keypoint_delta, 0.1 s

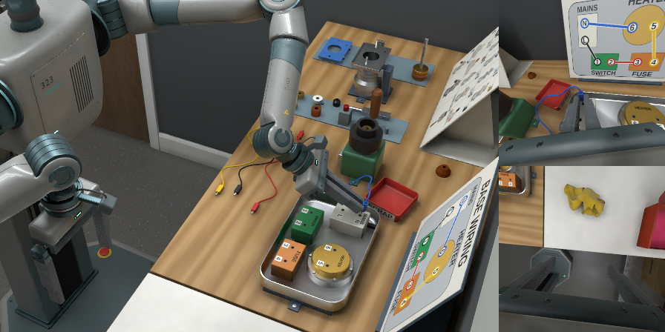R -304 983 777, 0 100 0, -46 0 -89, 128. L 242 1156 1095, 76 64 -12, -17 1 -99, 11. Base. Camera 1245, 0 69 73, 100 0 0

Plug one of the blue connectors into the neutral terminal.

R500500500 L500510501502499510499499489 B500500500
